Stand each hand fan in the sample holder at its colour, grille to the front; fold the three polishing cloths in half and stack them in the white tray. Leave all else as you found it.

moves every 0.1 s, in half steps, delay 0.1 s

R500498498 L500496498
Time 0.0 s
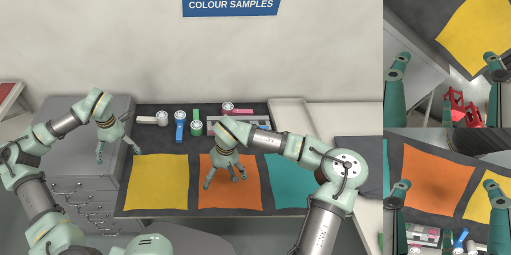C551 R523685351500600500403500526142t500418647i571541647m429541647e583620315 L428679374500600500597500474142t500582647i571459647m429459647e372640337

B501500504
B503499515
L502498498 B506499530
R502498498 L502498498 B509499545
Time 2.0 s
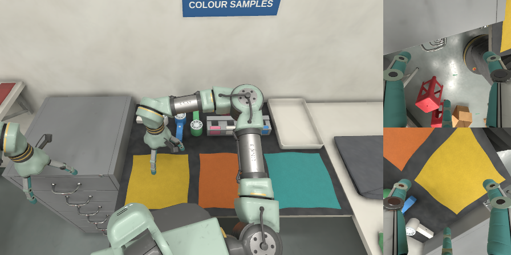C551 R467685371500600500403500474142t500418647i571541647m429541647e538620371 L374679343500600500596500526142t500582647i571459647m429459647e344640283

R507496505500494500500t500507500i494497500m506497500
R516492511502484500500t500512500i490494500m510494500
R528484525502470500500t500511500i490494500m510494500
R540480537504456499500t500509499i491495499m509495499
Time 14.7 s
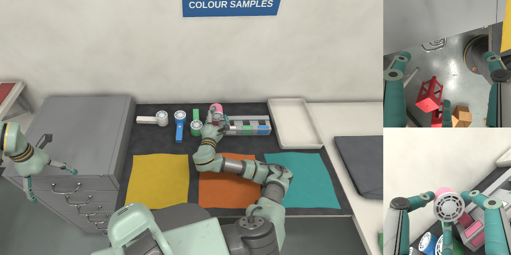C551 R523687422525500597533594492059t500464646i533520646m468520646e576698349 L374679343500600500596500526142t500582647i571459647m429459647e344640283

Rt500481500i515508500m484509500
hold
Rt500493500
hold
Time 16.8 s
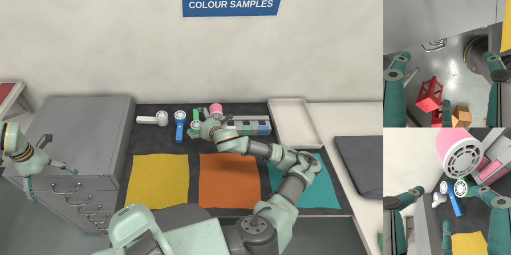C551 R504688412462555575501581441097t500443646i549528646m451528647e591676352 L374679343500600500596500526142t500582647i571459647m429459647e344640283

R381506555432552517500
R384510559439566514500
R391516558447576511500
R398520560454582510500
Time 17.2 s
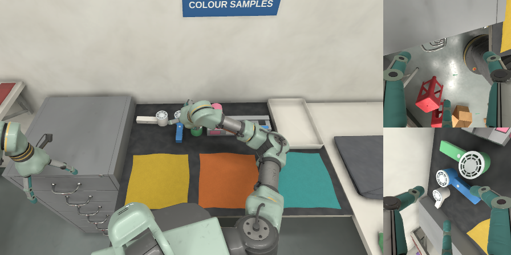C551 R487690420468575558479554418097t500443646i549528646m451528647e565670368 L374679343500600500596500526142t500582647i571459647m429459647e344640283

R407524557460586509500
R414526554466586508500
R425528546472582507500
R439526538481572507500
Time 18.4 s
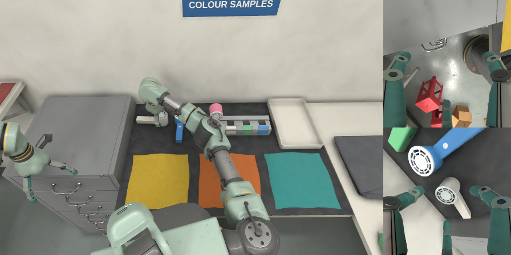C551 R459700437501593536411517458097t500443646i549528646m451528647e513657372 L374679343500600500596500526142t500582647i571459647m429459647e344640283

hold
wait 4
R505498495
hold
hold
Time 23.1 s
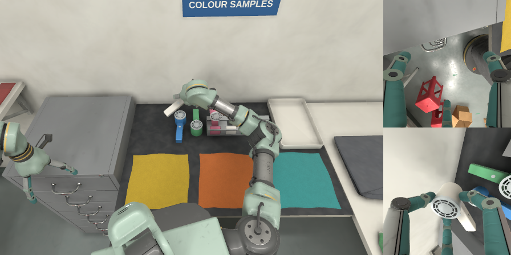C551 R494677445480567572468565431052t500466646i529517646m471517646e564661370 L374679343500600500596500526142t500582647i571459647m429459647e344640283

R649450505571452453500
R646462488573458452500
R640476467576464448500
R626490442574470450500
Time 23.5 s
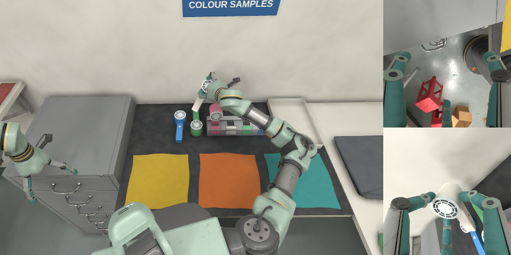C551 R518668447471542586504590458052t500466646i529517646m471517646e590663356 L374679343500600500596500526142t500582647i571459647m429459647e344640283

R605504419567478453500
R585514405560484459500
R562528397550490466500
R545532404541492473500
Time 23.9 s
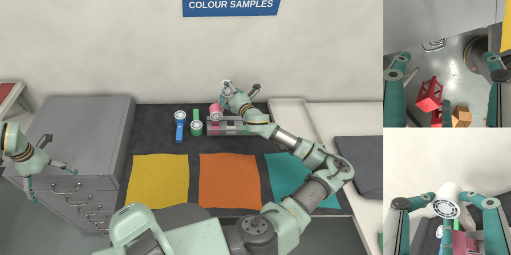C551 R537667436467515593533594497052t500467646i529517646m471517646e610664335 L374678343500600500596500526142t500582647i571459647m429459647e344640283

R528534418530496479500
R514530440521496485500
R506522463
R501514482
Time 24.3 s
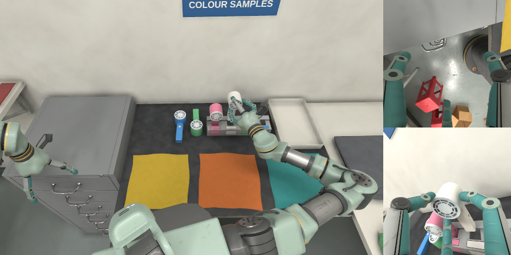C551 R543672422465502594546588515052t500467646i529517646m471517646e618662322 L374679343500600500596500526142t500582647i571459647m429459647e344640283

R501506492
hold
hold
hold
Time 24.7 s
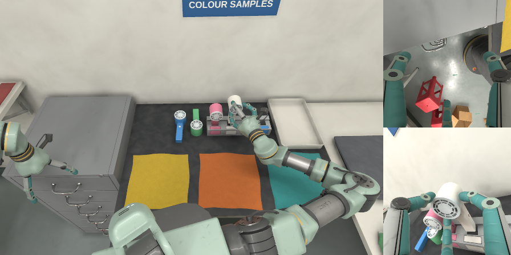C551 R544675420464500593547587518052t500467646i529517646m471517646e618662321 L374679343500600500596500526142t500582647i571459647m429459647e344640283

hold
hold
R498496500
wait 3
R500498498502502500500
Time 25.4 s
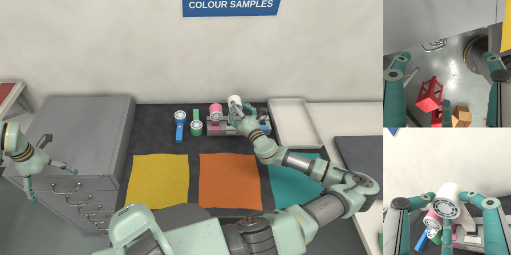C551 R543675421464500593547587518052t500467646i529517646m471517646e618662321 L374679343500600500596500526142t500582647i571459647m429459647e344640283

R500500498500504500500
R498504498500506500500t500515495i479488492m520490492
R498508498498506500500
R498514498
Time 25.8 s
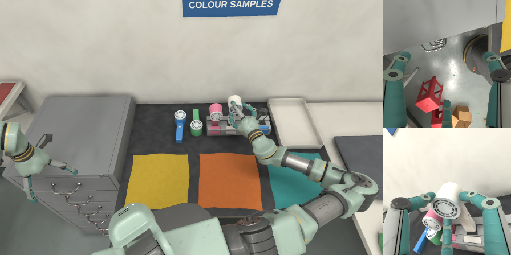C551 R543675421466501594547587516052t500467646i529517646m471517646e618663322 L374679343500600500596500526142t500582647i571459647m429459647e344640283

R498520498
R500530498
R500536498
R500540498
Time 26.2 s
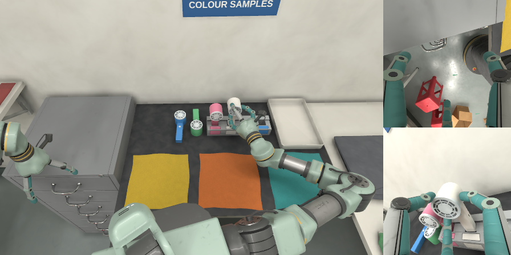C551 R543679421467501595547587515052t500467646i529517646m471518646e617665322 L374679343500600500596500526142t500582647i571459647m429459647e344640283

R500540498
R500532498
R500522498
hold
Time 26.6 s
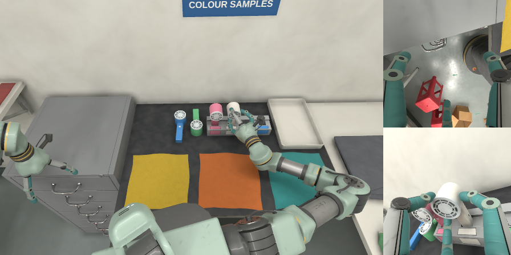C551 R543685421467501595547587515052t500467646i529517646m471518646e616668322 L374679343500600500596500526142t500582647i571459647m429459647e344640283

hold
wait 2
Rt500508498i489494497m510494497
R501496496t500499500i499500500m501500500
Rt500498500i501501500m499501500
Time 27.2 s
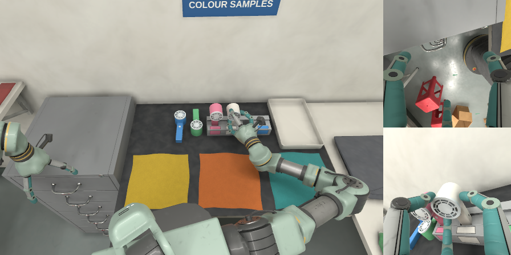C551 R543687421467501595547587515053t500466646i530518646m471518646e616669322 L374679343500600500596500526142t500582647i571459647m429459647e344640283

Rt500497500i502501500m498501500
Rt500497500i503501500m498501500
Rt500492500i507503500m493504500
Rt500484501i514507500m486508500
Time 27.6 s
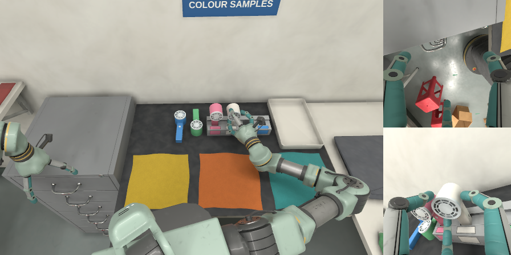C551 R543687421467501595547587515060t500463646i533519646m468520646e616669322 L374679343500600500596500526142t500582647i571459647m429459647e344640283

Rt500482501i515509500m484508500
hold
Ri506504500m494503500
hold
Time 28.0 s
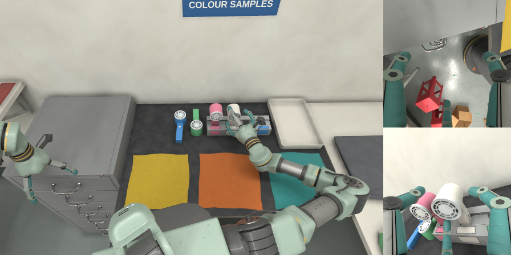C551 R543687421467501595547587515095t500444647i547528647m452528646e616669322 L374679343500600500596500526142t500582647i571459647m429459647e344640283

hold
R501498494
R504498489
R506498479497502504500
R505496468493502507500
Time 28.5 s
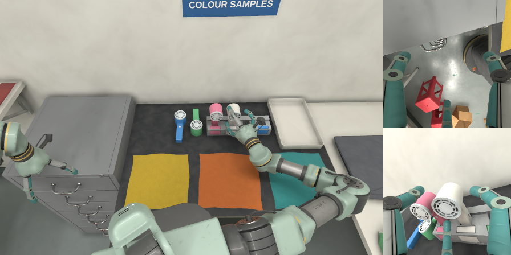C551 R543687420467501595547587515097t500443647i549529647m451528647e616669322 L374679343500600500596500526142t500582647i571459647m429459647e344640283

R502496462485504516500
R499494457476506524500
R491494456463510538500
R485492459451514548500
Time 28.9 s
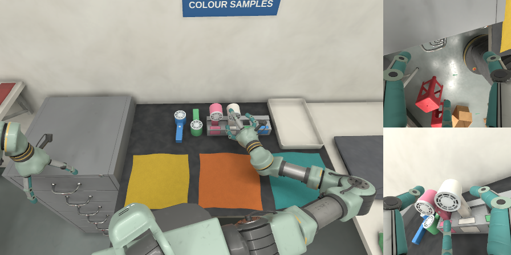C551 R544687415469505595541591508097t500443647i549529647m451528647e618665320 L374679343500600500596500526142t500582647i571459647m429459647e344640283

R474492463441518559500
R467492466437522562500
R463494467436528564500
R459494469436532564500
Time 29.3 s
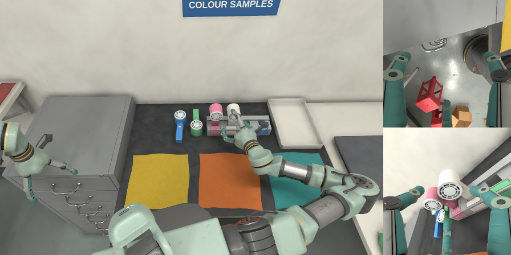C551 R541686409473524593512597478097t500443647i549529647m451528646e618663321 L374679343500600500596500526142t500582647i571459647m429459647e344640283

R456494470436538564500e456534566
R454494474437542562500
R453496478439548561500
R452496482442552557500
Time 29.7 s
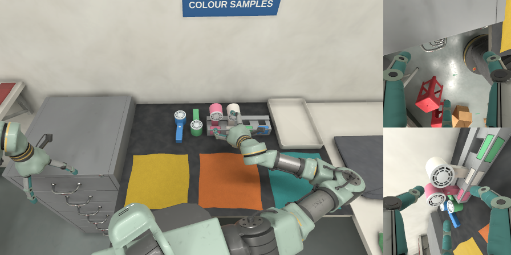C551 R534686405478547585470580448098t500443647i549529647m451528646e612668330 L374679343500600500596500526142t500582647i571459647m429459647e344640283

R452496486444556555500
R451496492445560551500
R450498496447566550500
R449500501448570546500
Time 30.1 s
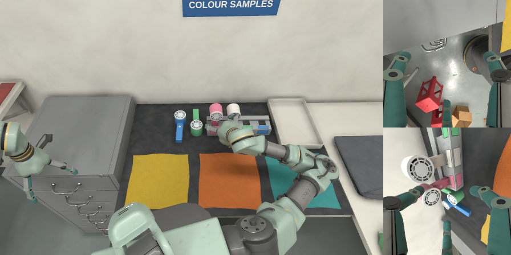C551 R528687402483565574436550442098t500443647i549529647m451528646e600671344 L374679343500600500596500526142t500582647i571459647m429459647e344640283

R450502508450574542500
R451502514451576538500
R452504520453578537500
R453506526454582533500
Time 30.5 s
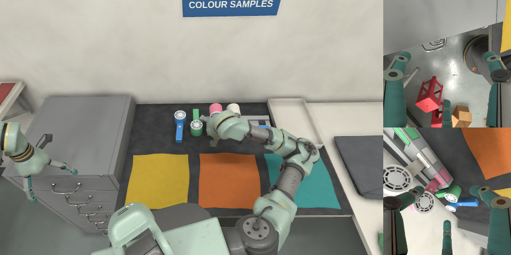C551 R519688403491583556406512467098t500443647i549529647m451528646e588665357 L374679343500600500596500526142t500582647i571459647m429459647e344640283

R453510535456584529500
R456512541457586523500
R459516548458586519500
R462520554459588513500
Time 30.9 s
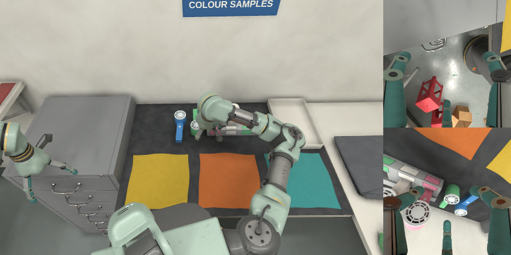C551 R511690408498593536401493513098t500443647i549529647m451528646e576657366 L374679343500600500596500526142t500582647i571459647m429459647e344640283

R463522561460588509500e398472537
R466524567461586505500e382478537
R472524566463578502500
R478522559468568499500
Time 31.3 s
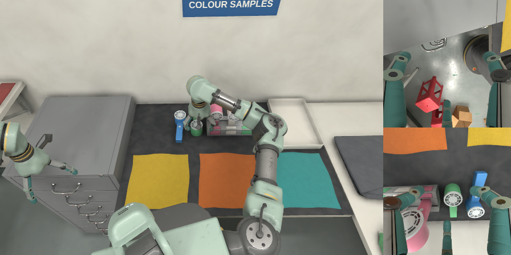C551 R505694417503599512420496560098t500443647i549529647m451528646e560651372 L374679343500600500596500526142t500582647i571459647m429459647e344640283

R486518548476554498500
R490512535484540497500
R496506522490524498500
hold
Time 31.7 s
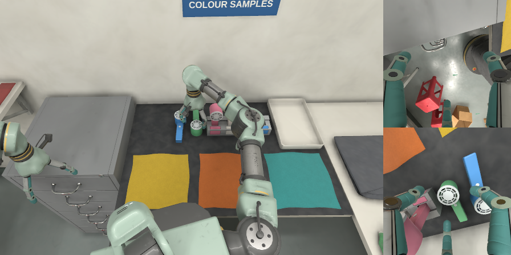C551 R501698426505600494445508583098t500443647i549529647m451528646e543648375 L374679343500600500596500526142t500582647i571459647m429459647e344640283

hold
hold
hold
hold
hold
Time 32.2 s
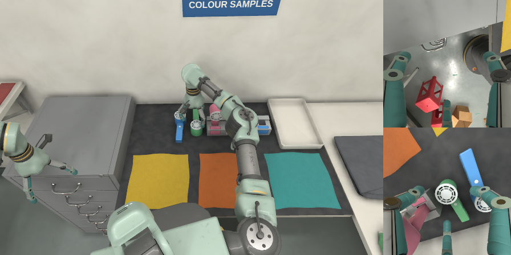C551 R501698427505599491449510585098t500443647i549529647m451528646e540648375 L374679343500600500596500526142t500582647i571459647m429459647e344640283

R505498497
hold
hold
R503498496
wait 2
R503506496t500509500i493496500m507496500
R503516496t500513500i490494500m511494500
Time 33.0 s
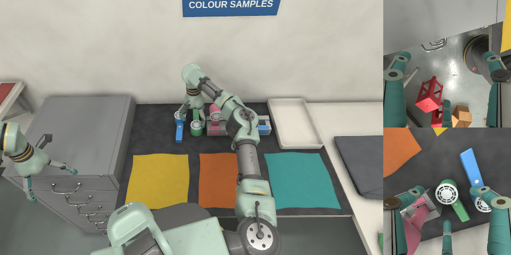C551 R501698427505599491449510585098t500443647i549529647m451528646e540648375 L374679343500600500596500526142t500582647i571459647m429459647e344640283

R505532495498502502500i490494500m510494500
R505544493t500511500i490494500m510494500
R505550493t500512500i490494500m510494500
R505550493t500512500i490494500m510494500
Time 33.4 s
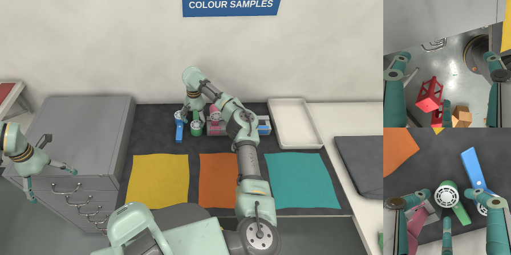C551 R501703427505599490449511585072t500457647i538522647m462522647e540651375 L374679343500600500596500526142t500582647i571459647m429459647e344640283

R503540492t500503499i497498499m503498499
R503528494t500506498i492495498m508495498
Rt500506498i492495498m507496498
R503506496t500507499i491495498m509495498
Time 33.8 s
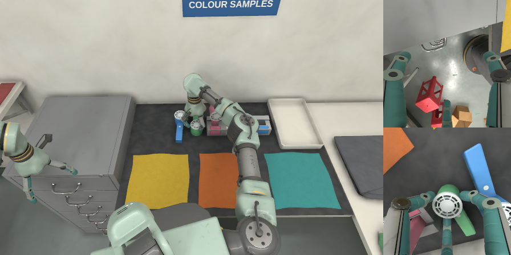C551 R502710426505599490449511586053t500466646i530518646m470517646e542655375 L374679343500600500596500526142t500582647i571459647m429459647e344640283

Rt500508498i491495497m510495497
Rt500508498i490495497m511495497
Rt500509498i488494497m512494497
Rt500510497i487493496m513493496
hold
Rt500511496i485492495m515492495
Rt500512496i484491494m516491494
Rt500513496i483491494m517491494
Rt500514496i482490494m518490494
Rt500515495i481490493m519490493
Ri480489493m520489493
hold
R502498498
R502492498
R502480498502496500500
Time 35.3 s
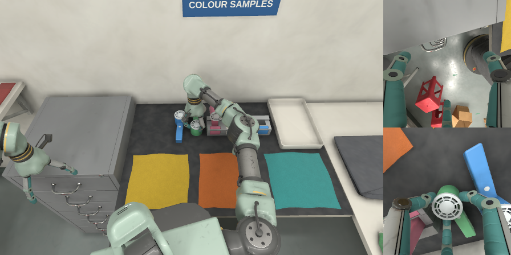C551 R502710426505599490449511586050t500468646i529516646m471516646e542656375 L374679343500600500596500526142t500582647i571459647m429459647e344640283

R501462496504490501500
R501442496510480500500
R501424494516466501500
R501412492524452500500
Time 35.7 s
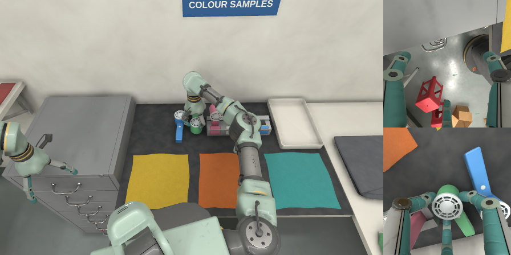C551 R502705426505600494444508582050t500468646i529517646m471516646e543653375 L374679343500600500596500526142t500582647i571459647m429459647e344640283

R504402490530436501500
R510402491537426498500
R515402496543418497500
R520408499546416494500e561508488
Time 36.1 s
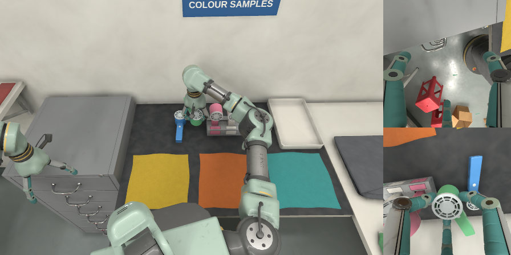C551 R502690426504599513418496558050t500468646i529517646m471516646e551648374 L374679343500600500596500526142t500582647i571459647m429459647e344640283

R528412505548416492500e562522484 Le503504509
R537418510551418488500e562534482 Le503504509
R546420516553420485500e567540477
R555428522556424481500e568550473
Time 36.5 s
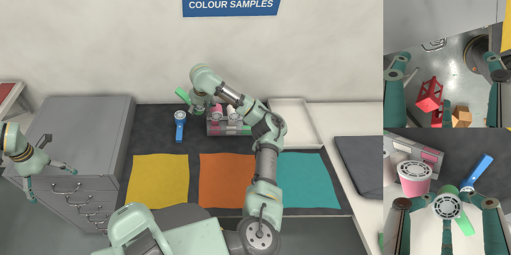C551 R506676428496592540401491512050t500468646i529517646m471516646e562650372 L374678343500600500596500526142t500582647i571459647m429459647e344640283

R565434525559426478500e570558467
R574442531562432472500i480490492m520490492e569564463
R581450534565436466500
R589458536568444461500
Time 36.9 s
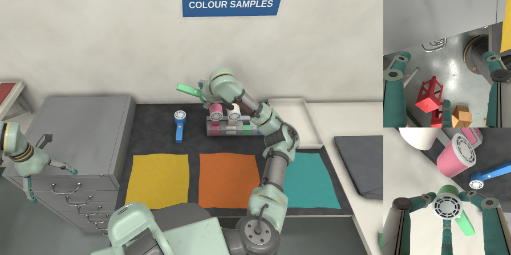C551 R516666433485576564405506470050t500468646i529517646m471517646e574658367 L374679343500600500596500526142t500582647i571459647m429459647e344640283

R595466537571450455500
R600474533572456449500
R602484530571464441500
R602492523570472435500
